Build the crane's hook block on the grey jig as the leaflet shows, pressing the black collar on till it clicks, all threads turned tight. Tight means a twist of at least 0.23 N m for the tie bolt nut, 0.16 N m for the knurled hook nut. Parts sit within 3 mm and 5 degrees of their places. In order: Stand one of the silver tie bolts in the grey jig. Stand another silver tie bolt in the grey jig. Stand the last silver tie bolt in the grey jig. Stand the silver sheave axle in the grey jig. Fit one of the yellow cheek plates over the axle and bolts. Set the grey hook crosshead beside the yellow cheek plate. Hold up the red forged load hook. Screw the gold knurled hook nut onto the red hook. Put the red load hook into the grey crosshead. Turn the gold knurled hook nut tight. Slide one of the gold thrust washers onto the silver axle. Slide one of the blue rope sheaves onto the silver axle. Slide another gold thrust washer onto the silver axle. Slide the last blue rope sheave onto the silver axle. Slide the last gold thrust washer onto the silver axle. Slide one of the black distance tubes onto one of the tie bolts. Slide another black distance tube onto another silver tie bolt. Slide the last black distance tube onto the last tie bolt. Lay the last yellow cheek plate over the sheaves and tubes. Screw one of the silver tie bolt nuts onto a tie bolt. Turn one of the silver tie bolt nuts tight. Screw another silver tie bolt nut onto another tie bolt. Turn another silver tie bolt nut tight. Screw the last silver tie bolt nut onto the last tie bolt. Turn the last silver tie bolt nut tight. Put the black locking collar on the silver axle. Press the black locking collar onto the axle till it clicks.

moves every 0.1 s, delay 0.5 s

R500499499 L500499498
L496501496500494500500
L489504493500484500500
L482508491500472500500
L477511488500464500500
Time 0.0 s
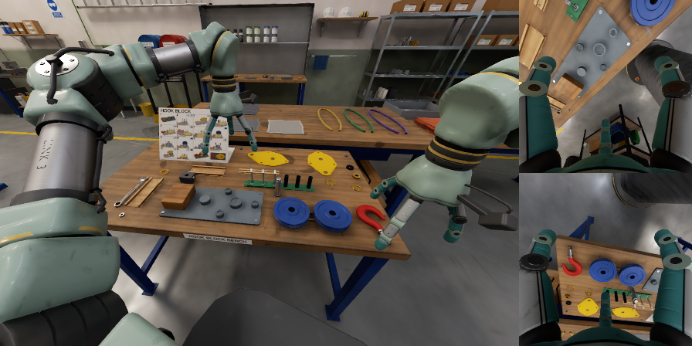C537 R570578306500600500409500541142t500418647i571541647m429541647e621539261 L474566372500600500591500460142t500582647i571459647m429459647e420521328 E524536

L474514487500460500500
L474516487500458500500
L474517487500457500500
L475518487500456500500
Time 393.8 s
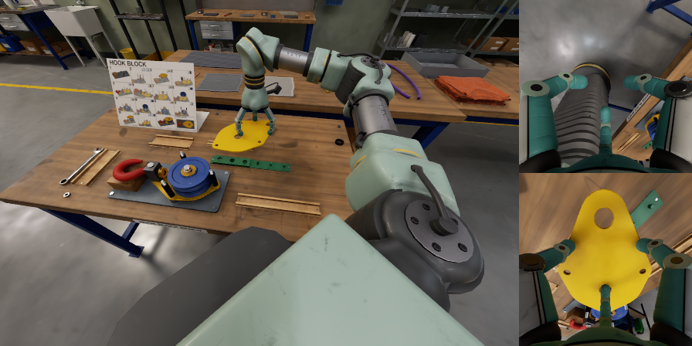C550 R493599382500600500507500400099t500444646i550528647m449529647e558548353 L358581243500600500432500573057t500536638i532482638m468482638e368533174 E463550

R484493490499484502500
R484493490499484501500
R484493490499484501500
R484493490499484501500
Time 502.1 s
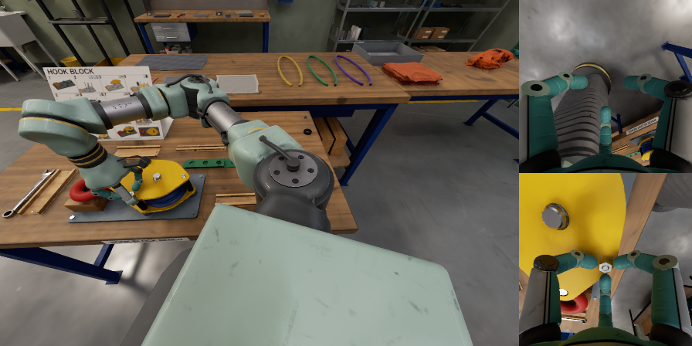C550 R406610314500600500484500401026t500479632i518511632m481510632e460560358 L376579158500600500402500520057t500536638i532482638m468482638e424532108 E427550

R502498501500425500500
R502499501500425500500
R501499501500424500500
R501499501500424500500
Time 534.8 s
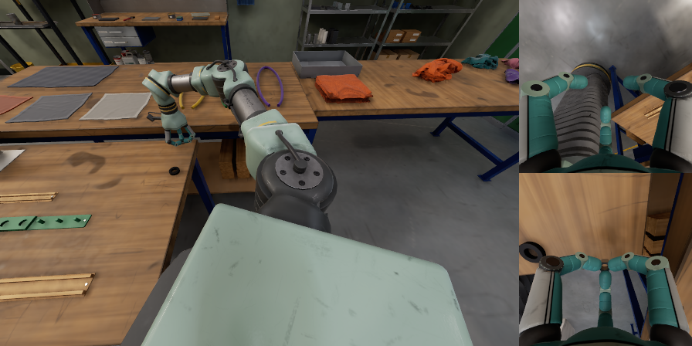C550 R415625392500600500556500583012t500485632i512506632m488506632e481555368 L376579158500600500402500520057t500536638i532482638m468482638e424532108 E427550

hold
hold
hold
Rm505496496 B498507500
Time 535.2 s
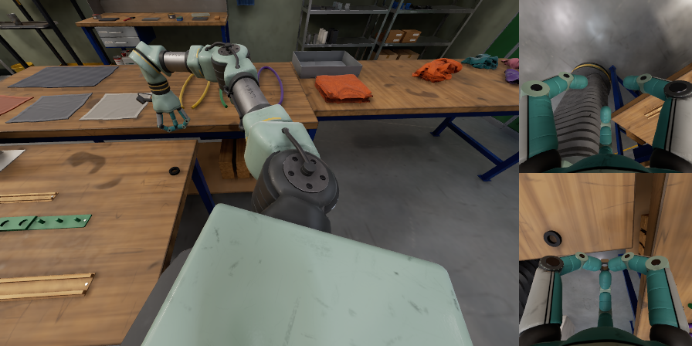C550 R415608393500600500556500583012t500485632i512506632m488506632e482547368 L376579158500600500402500520057t500536638i532482638m468482638e424532108 E427550

B496518500
B492533500
B490545501
B487555501
B486562501
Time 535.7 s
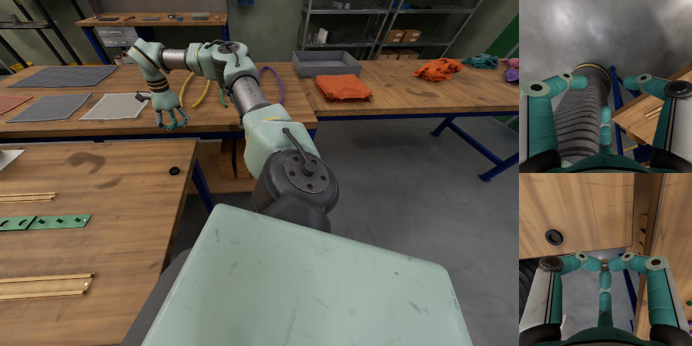C550 R415607392500600500556500583012t500485632i512506632m488506632e482546368 L376579158500600500402500520057t500536638i532482638m468482638e424532108 E427550

B484565500
B485565501
B485561501
B487554501
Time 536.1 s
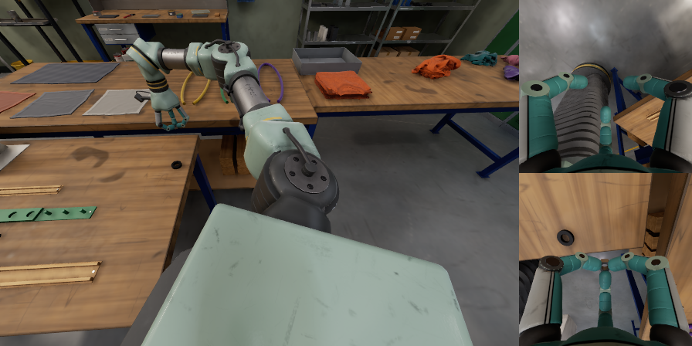C551 R415608391500600499556501583012t500485632i512506632m488506632e482545365 L376578157500600500402500520057t500536638i532482638m468482638e424532105 E427550

B489545500
B492534500
B495521500
B500508500
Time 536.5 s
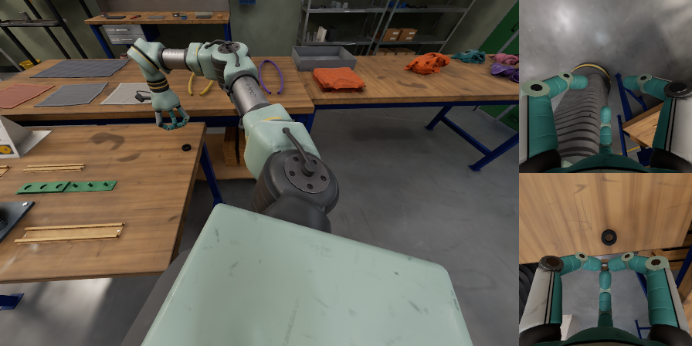C550 R415607393500600500556500583012t500485632i512506632m488506632e482546368 L376579158500600501402500519057t500536638i532482638m468482638e424532109 E427550

B506502500
B514503500
B522507501
B530511501
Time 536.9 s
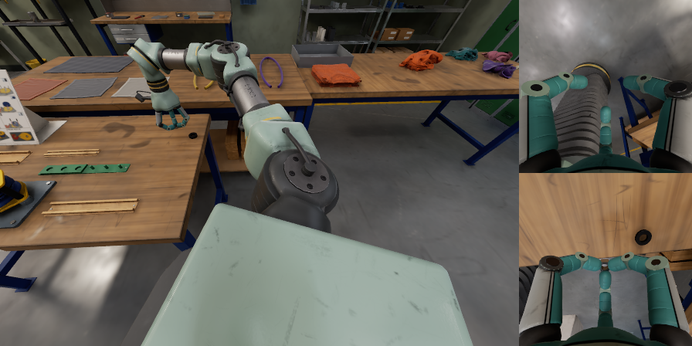C550 R415607393500600500556500583012t500485632i512506632m488506632e482546370 L375579159500600501402500519057t500536638i532482638m468482638e424532110 E427550

B537515501
B544517501
B550518501
B554519501
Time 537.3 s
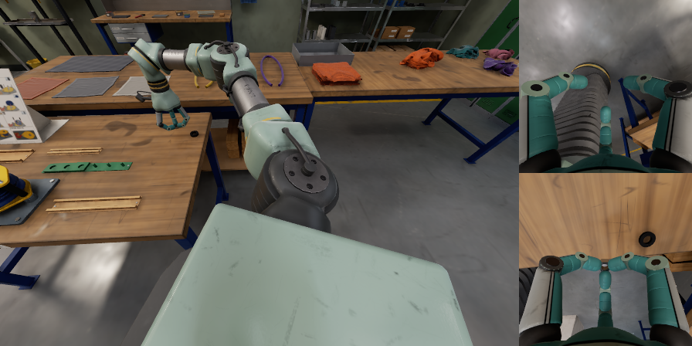C550 R415608393500600500556501583012t500485632i512506632m488506632e480546367 L375578159500600500402500520057t500536638i532482638m468482638e422532108 E427550

B557521500
Ri495496496m505495497 B558522501
B559522501
B559522502
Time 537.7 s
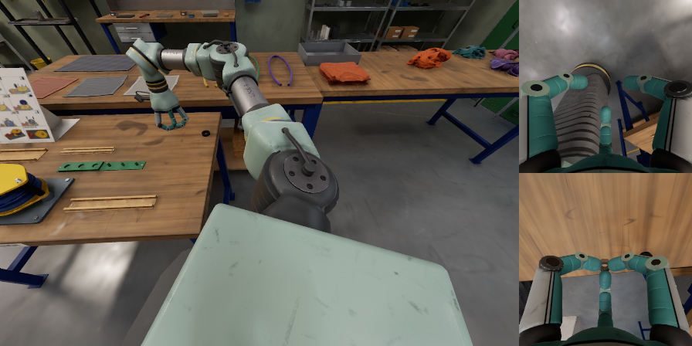C550 R414607392500600500556500583012t500485632i512506632m488506632e480546368 L375579158500600501402500519057t500536638i532482638m468482638e423532109 E427550

B558521501
B555520501
B550518501
B545516501
